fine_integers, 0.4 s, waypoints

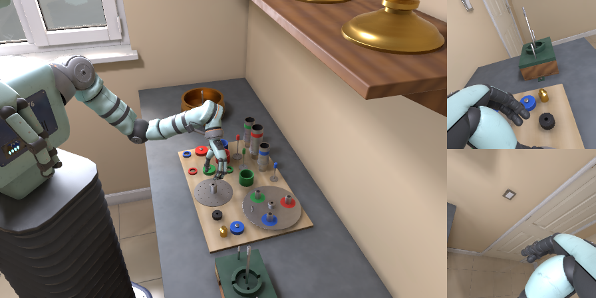R 497 -262 671, 0 0 -100, 100 0 0, 81, tips 13 -10 103, 18 89 104, 3 90 105. L 450 317 142, -16 -35 -92, -92 39 1, 37, tips 13 -13 105, 20 -63 105, 5 -64 105. Base. Camera 841 -446 920, -33 71 -62, 91 42 0
49656,-26192,67095,22208,22191,15,8060,1260,-1033,10330,1784,8897,10428,338,8962,10529,45000,31693,14223,15450,-23257,2898,3737,1289,-1314,10472,1967,-6265,10540,546,-6356,10515,0,0,0

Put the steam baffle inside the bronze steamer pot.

49654,-26138,67097,22214,22194,3,8060,1258,-1031,10331,1784,8896,10429,337,8961,10529,43297,35547,8736,13869,-23287,3442,3604,1289,-1414,10472,1967,-6335,10561,547,-6324,10533,-2,-2,-2
